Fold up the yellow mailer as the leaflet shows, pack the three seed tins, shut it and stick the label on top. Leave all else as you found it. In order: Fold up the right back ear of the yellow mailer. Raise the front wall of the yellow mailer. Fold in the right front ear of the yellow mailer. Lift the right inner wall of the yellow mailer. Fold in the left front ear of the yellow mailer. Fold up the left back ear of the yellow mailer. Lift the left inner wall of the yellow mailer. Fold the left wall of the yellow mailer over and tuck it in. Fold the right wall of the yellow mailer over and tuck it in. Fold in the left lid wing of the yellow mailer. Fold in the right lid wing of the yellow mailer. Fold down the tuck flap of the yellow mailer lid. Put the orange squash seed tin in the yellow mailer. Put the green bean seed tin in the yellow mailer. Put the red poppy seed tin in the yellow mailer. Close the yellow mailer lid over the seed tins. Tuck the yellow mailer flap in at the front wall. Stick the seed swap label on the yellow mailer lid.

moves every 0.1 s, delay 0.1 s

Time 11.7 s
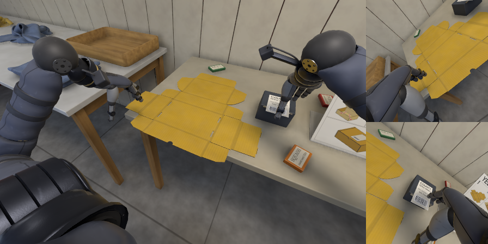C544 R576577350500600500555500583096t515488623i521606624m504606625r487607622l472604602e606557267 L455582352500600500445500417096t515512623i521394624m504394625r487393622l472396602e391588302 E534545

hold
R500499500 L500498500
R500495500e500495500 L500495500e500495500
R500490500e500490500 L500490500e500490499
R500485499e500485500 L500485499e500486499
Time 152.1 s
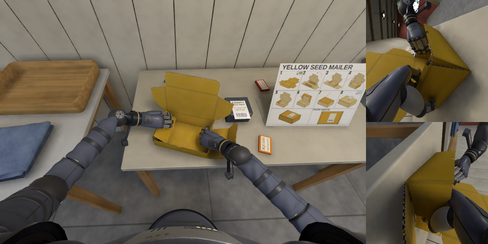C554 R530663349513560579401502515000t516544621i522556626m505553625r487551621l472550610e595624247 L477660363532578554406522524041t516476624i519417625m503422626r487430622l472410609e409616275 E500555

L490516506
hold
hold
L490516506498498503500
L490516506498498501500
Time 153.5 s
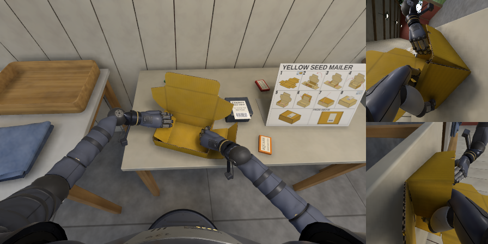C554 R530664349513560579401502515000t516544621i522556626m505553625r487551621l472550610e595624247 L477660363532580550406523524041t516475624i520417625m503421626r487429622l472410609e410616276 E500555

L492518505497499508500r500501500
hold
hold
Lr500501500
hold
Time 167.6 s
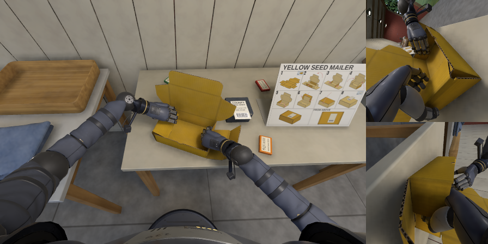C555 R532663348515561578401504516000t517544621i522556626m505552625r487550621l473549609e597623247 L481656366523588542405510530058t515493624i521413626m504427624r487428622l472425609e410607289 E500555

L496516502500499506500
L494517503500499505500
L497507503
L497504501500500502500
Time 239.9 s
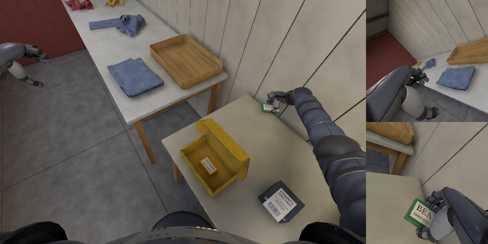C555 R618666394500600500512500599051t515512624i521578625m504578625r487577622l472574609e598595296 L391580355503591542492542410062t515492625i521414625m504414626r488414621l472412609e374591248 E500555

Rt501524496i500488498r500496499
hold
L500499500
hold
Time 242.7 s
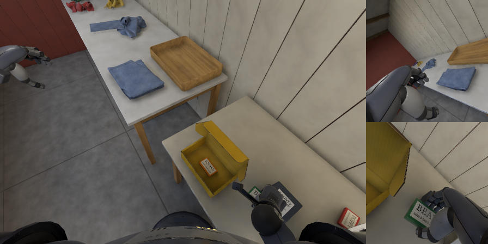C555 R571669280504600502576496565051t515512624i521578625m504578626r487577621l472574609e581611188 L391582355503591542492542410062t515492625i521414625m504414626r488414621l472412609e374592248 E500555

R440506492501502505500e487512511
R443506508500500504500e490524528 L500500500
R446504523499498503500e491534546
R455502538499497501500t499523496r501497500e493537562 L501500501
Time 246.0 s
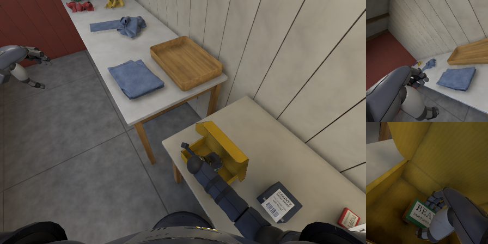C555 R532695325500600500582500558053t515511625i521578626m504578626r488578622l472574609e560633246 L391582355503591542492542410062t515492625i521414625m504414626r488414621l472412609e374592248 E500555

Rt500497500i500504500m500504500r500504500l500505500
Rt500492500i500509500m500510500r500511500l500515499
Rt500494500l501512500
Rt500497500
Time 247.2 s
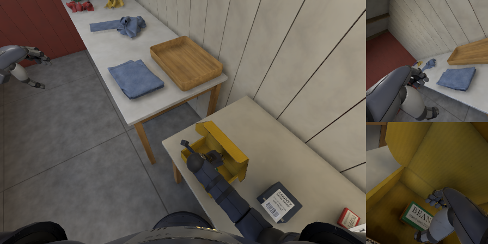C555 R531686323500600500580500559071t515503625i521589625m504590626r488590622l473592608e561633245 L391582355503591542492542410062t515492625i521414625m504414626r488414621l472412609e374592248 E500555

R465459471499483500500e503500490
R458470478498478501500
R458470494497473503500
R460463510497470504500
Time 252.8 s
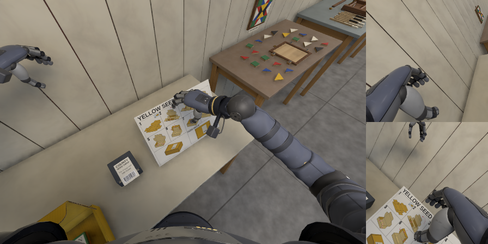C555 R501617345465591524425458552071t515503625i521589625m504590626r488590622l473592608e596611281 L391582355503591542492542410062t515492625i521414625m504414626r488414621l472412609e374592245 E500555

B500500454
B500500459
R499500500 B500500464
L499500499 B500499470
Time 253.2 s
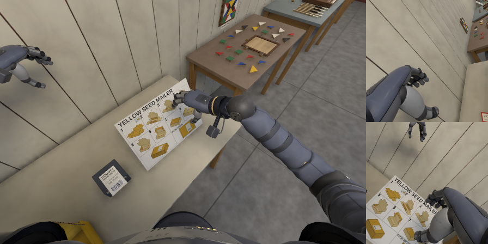C555 R501617345465591524425458552071t515503625i521589625m504590626r488590622l473592608e597611280 L391582355503591542492542410062t515492625i521414625m504414626r488414621l472412609e374592246 E500555

B500499475
B500499480
B500499486
R499500499 L499500499 B500499492
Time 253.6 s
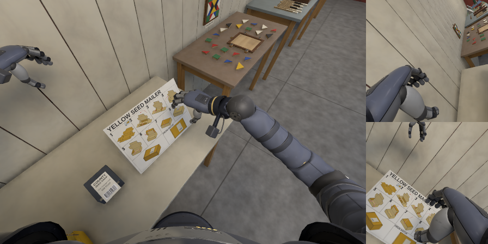C555 R501617345465591524425458552071t515503625i521589625m504590626r488590622l473592608e597611279 L391582355503591542492542410062t515492625i521414625m504414626r488414621l472412609e374592247 E500555

hold
hold
B500500500
E508501
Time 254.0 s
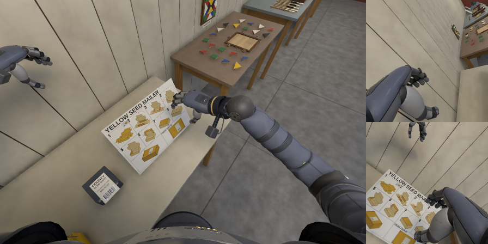C555 R501617345465591524425458552071t515503625i521589625m504590626r488590622l473592608e597611279 L391582355503591542492542410062t515492625i521414625m504414626r488414621l472412609e374592248 E500555

E528504
E558507
E590511
E618514
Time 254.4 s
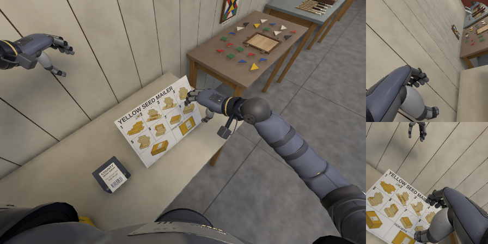C556 R517617344469591529434458562071t515503625i521589625m504590626r488590622l473592608e603611264 L410582371510591541479542412062t515492625i521414625m504414626r488414621l472412609e378592267 E509556

E638516
E649517
E649517
E638516
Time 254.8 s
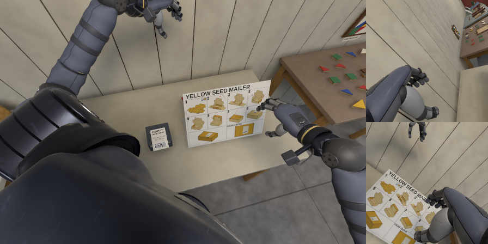C560 R576616316491591541481458589071t515503625i521589625m504590626r488590622l473592608e602610202 L504581399531591528432542439062t515492625i521414625m504414626r488414621l472412609e418591333 E543560

E618513
E589510
E555506
hold
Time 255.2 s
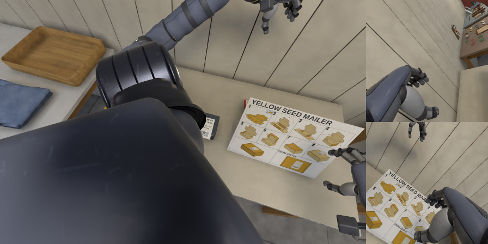C563 R605615275510591541523458588071t515503625i521589625m504590626r488590622l473592608e576609161 L577580382540591511412542476062t515492625i521414625m504414626r488414621l472412609e471590360 E570563

hold
hold
hold
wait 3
R500503500 L500503500
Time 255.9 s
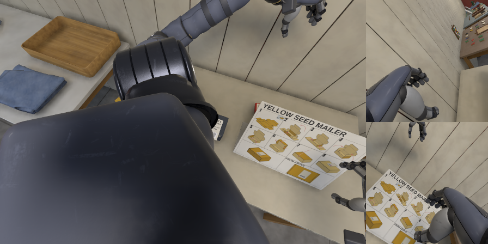C563 R608615265514591540531458585071t515503625i521589625m504590626r488590622l473592608e569609155 L590580374541591507411542485062t515492625i521414625m504414626r488414621l472412609e482590363 E575564

R500509500e500509500 L500509500e500509500
R500516500e501518500 L500516500e500517501
R500522500e500522500 L500522500e500522500
R500526500e498522499 L500526500e499524498
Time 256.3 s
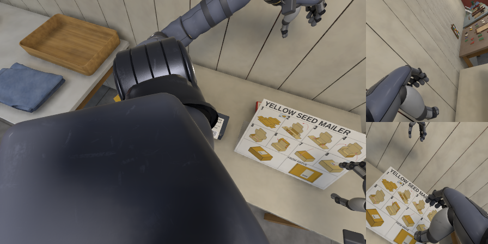C563 R608615265514591540531458585071t515503625i521589625m504590626r488590622l473592608e569608155 L590580374541591507411542485062t515492625i521414625m504414626r488414621l472412609e482589363 E575564

R500526500e498522499 L500526500e499523498
R500521499e499521500 L500521500e500521500
R500519499e500520500 L500519499e500519500
R500519500e500519500 L500518499e500519500
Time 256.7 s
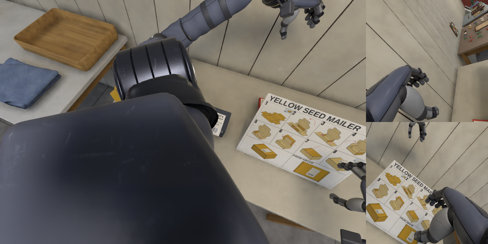C563 R608617265514591540531458585071t515503625i521589625m504590626r488590622l473592608e568608155 L590581374541591507411542485062t515492625i521414625m504414626r488414621l472412609e482590362 E575564

R500519500e500519500 L500519500e500519500
R500519500e500519500 L500519500e500519500
R499518500e500519500 L499519500e500519500
R499517500e501519500 L499517500e500518501
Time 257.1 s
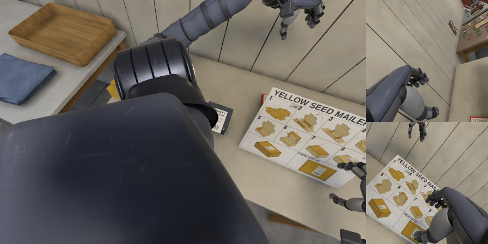C563 R608617265514591540531458585071t515503625i521589625m504590626r488590622l473592608e568608155 L590582374541591507411542485062t515492625i521414625m504414626r488414621l472412609e482590362 E575564

R500514500e503518501 L500513500e502516503
R500507500e503512501 L500507500e502509503
Le501503501
hold
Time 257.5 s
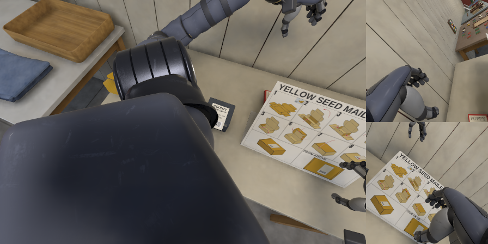C563 R608615265514591540531458585071t515503625i521589625m504590626r488590622l473592608e568609155 L590579374541591507410542485062t515492625i521414625m504414626r488414621l472412609e482590363 E575564

hold
hold
L512523500500507508500t500502500i500498501m500498500r500498500l500499500
L523546500501515515500t500507500i500493501m500493500r500493500l501496499
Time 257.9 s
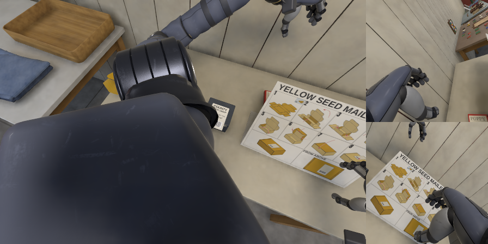C563 R608615265514591540531458585071t515503625i521589625m504590626r488590622l473592608e569609155 L591581374540591507410541486063t515492625i521414625m504414626r488414621l472411609e483590363 E575564

L526553501501517518500t500507500i500494500e531493505
L526554500500516518500l500496498e540501499
L525554498500515516500e542507493
R500500499 L522554496501514513500
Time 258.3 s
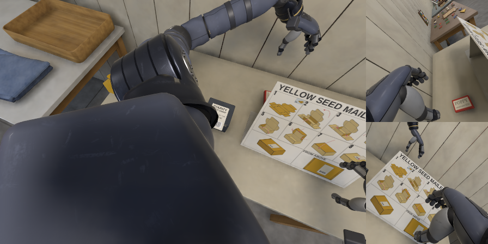C563 R608615265514591540531458585071t515503625i521589625m504590626r488590622l473592608e568609155 L601605374514599500402514510076t515499625i521408625m504407626r488407621l473408608e495587365 E575564

L519555494501511510500
L516555493501507507500
L512553491
L508547490501501501500
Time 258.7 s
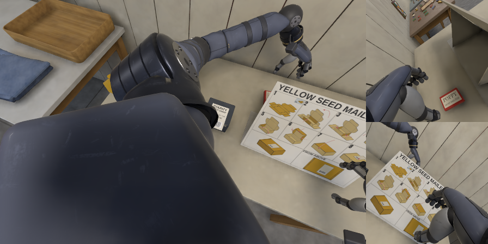C563 R608615265514591540531458585071t515503625i521589625m504590626r488590622l473592608e568609155 L609629371500600499403500524076t515499625i521408625m504407626r488407621l473409608e510592360 E575564

L504529494
L501509498
hold
hold
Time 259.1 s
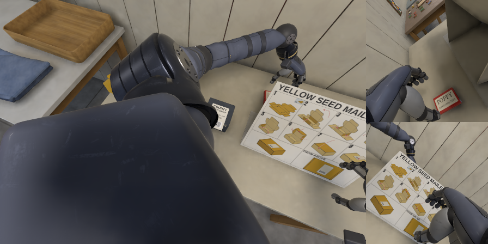C563 R608615265514591540531458585071t515503625i521589625m504590626r488590622l473592608e569609155 L610640369499600500403499525077t515499625i521408625m504407626r488407621l473409608e512597356 E575564

hold
L500500500
L500510500
L500528499
L500541499
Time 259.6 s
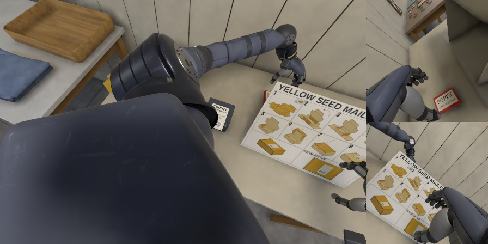C563 R608615265514591540531458585071t515503625i521589625m504590626r488590622l473592608e569609155 L610641369500600500403500525077t515499625i521408625m504407626r488407621l473409608e512597355 E575564

L500543499
L499539499
L499534500
L500526500
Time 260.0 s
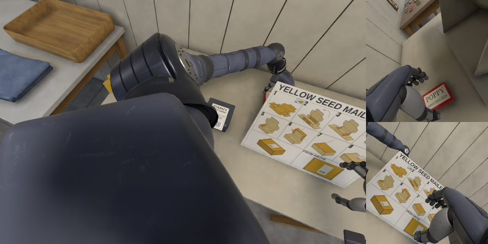C563 R608615265514591540531458585071t515503625i521589625m504590626r488590622l473592608e568609155 L610659369499600500403499525077t515499625i521408625m504407626r488407621l473409608e514602350 E575564

L500518500
L500510500
L500504499
hold
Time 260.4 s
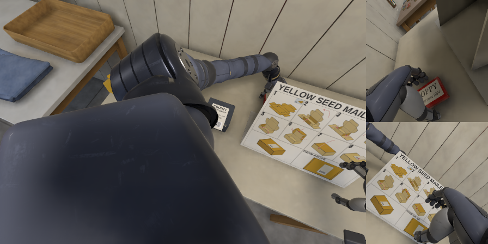C563 R608615265514591540531458585071t515503625i521589625m504590626r488590622l473592608e569609155 L610668369500600500403500525077t515499625i521408625m504407626r488407621l473409608e516604348 E575564

hold
hold
Lt500493500i500508500m500508500r500509500l499509501
Lt500489500i500512500m500512500r500512500l499512501
R500500500 Lt500490500i500512500m500512500r500512500
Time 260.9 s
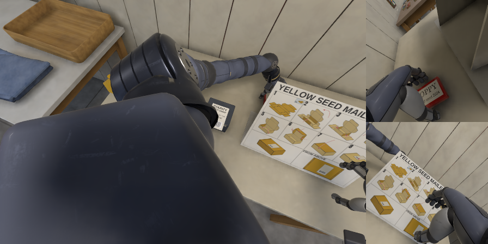C563 R608615265514591540531458585071t515503625i521589625m504590626r488590622l473592608e569609155 L610668369500600500403500525073t515498625i521409625m504409626r488409621l473411609e516604348 E575564

Lt500490500i500505500m500505500r500505500l500502499
Lt500497500i500505500m500506500r500505500l500501500
Lt500495499m500503499r500506500l500503500
Lt501477496i500513498m500507498r500503500l500503500
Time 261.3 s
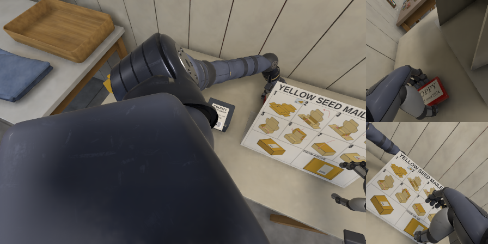C563 R608615265514591540531458585071t515503625i521589625m504590626r488590622l473592608e569609155 L610668369500600500403500525053t515488625i521420625m504420626r488420621l473420609e516604348 E575564

Lt503459489i500520496m500510497r500504499
Lt503456487i500522495m500511497r500505499
Li499524495m500514497l500502500
Lt502462489i499522495m500513497l500504500
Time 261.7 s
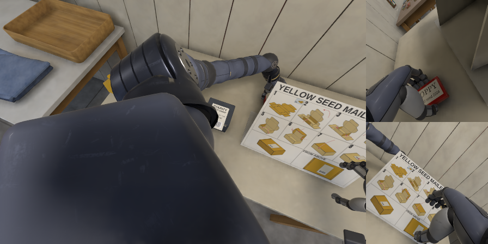C563 R608615265514591540531458585071t515503625i521589625m504590626r488590622l473592608e569609155 L610668369500600500403500525050t516486624i521422625m504422625r487422621l473423609e516604348 E575564

Lt501468493i500519497m500511498r501504500
Lt500475495i500515497m501509498r501503500
L500496500t499483498i500511499m501507499r501502500
L500491500t498488498i500509499m501506499r500502500
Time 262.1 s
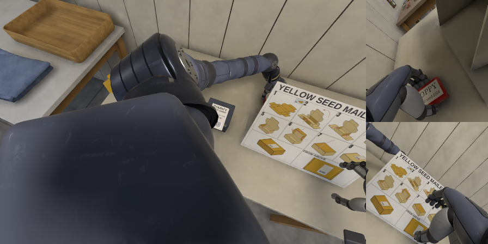C563 R608615265514591540531458585071t515503625i521589625m504590626r488590622l473592608e569609155 L610668369500600500403500525050t516487624i521422625m504422625r488422622l473427609e516604348 E575564

R502500487498500501500 L500481501t498490499i500507499m500505499r500501500
R505500465495501502500 L500467500t499488499
R508499449493501502500 L500455500t500481498i500509499m500506499r500502500
R508499444492501503500 L500447499t502472495i500513498m500508498r500503499
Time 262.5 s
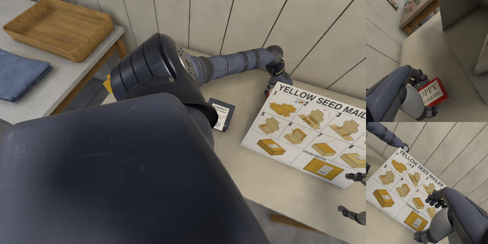C563 R609615258513592536532462587071t515503625i521589625m504590626r488590622l473592608e568606148 L610660369500600500403500525052t514489624i521422625m504422625r488422622l473427609e514602350 E575564

R508499445492501503500 L500444500t502470494i500514497
R507499446492501503500 L499444501499500500500i500515497m500509498
R507499446492501504500 L497445501499500499500t501473495
R507498446492501504500 L494444502t501474495i499514498
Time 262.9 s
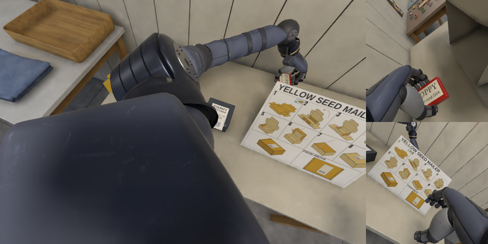C563 R613615230509597523535475590071t515503625i521589625m504590626r488590622l473592608e565593130 L610633369500600500403500525050t515487624i521422625m504422625r488422621l473427609e512596356 E575564

R507497446492501503500 L492444503499500499500t501475496m500508499
R506497446492501503500 L491445503499500498500t501476496i500513498
R506498447492502503500 L490446504499500497500t501477496i500513498r500502500
R506497448493502503500 L489446505t501478496
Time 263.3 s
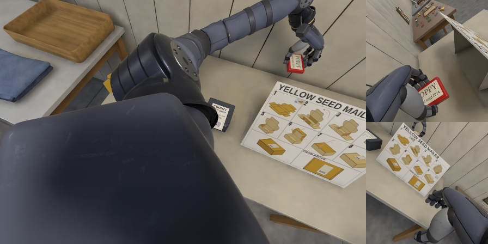C563 R616614205505599511538488592071t515503625i521589625m504590626r488590622l473592608e558578117 L606608370503600500403503524050t515488624i521422625m504422626r487422621l473427609e510588362 E575564

R504497461495501503500 L488445505499500498500i500512498
R502499482497500502500 L488445504499500497500t500479497
L490453504499500498500
L494467503499500499500t501477496
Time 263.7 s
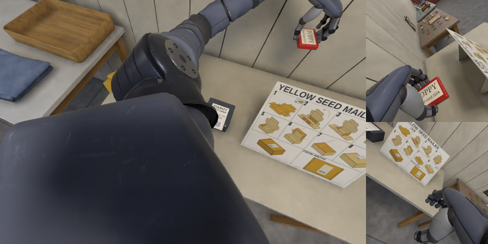C563 R617613192502600505539494592071t515503625i521589625m504590626r488590622l473592608e553568110 L601584372508600499403508524051t515488624i521422625m504422626r487422621l473427609e510580367 E575564

L497481502499500499500
hold
L499499500
hold
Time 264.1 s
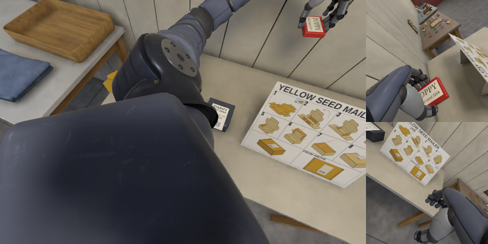C563 R617613192502600505539495592071t515503625i521589625m504590626r488590622l473592608e553568110 L600577373508600498403509524051t515488624i521422625m504422626r487422621l473427609e510576368 E575564

hold
B500500495
B500500481
R500500499 L501499499 B500500463
B500500453
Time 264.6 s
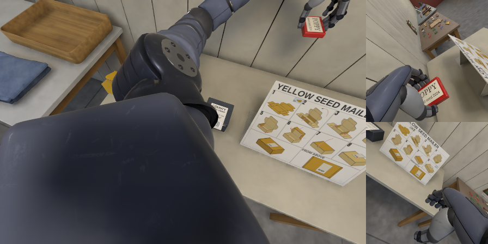C563 R617613192502600505539495592071t515503625i521589625m504590626r488590622l473592608e554568110 L600577373509600497403509524051t515488624i521422625m504422626r487422621l473427609e510576367 E575564

L502499497 B500500456
R500500498 B500500469
R499499501 B499500487
R499499503 L497500504 B493500499
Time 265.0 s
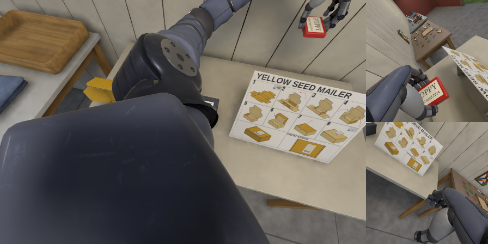C563 R617614192502600505539495592071t515503625i521589625m504590626r488590622l473592608e553568111 L600577373508600498403509524051t515488624i521422625m504422626r487422622l473427609e510576368 E575564

R499499503 B483500502
B471500501
B461500500
B452500500
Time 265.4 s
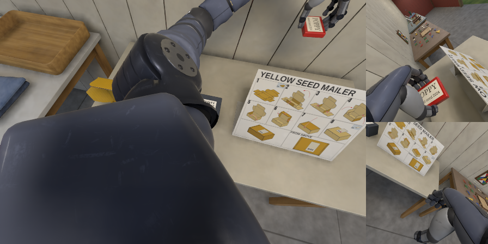C564 R617614192501600505539495592071t515503625i521589625m504590626r488590622l473592608e552568110 L600578373508600497403508524051t515488624i521422625m504422626r487422622l473427609e509576367 E575564

B445500500
B440500500
B437500500
B436500499
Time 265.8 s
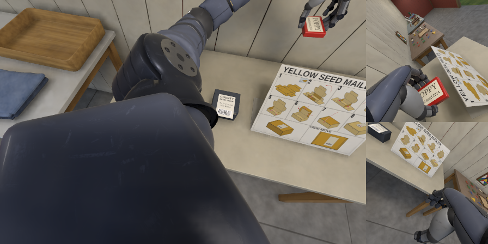C563 R617613192502600505539495592071t515503625i521589625m504590626r488590622l473592608e553568110 L600577373508600497403509524051t515488624i521422625m504422626r487422622l473427609e510576368 E575564

B437500499
B441500500
B447500500
B455500500
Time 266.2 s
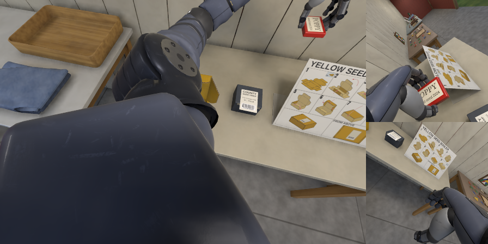C563 R618613192502600505539495592071t515503625i521589625m504590626r488590622l473592608e554568111 L600577373509600498403509524051t515488624i521422625m504422626r487422622l473427609e511576368 E575564

B464500500
B475500500
B486500500
B496500502
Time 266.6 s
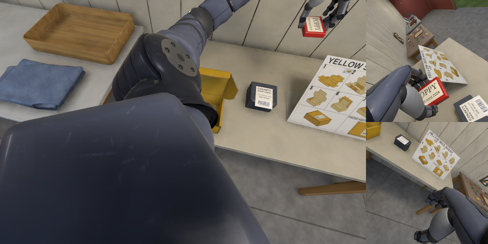C563 R618613192502600505539495592071t515503625i521589625m504590626r488590622l473592608e555568111 L600576373509600498403509524051t515488624i521422625m504422626r487422622l473427609e512576368 E575564

B500500507
B501500516
L499500500 B500500526
R498499501 L496499501 B500500535
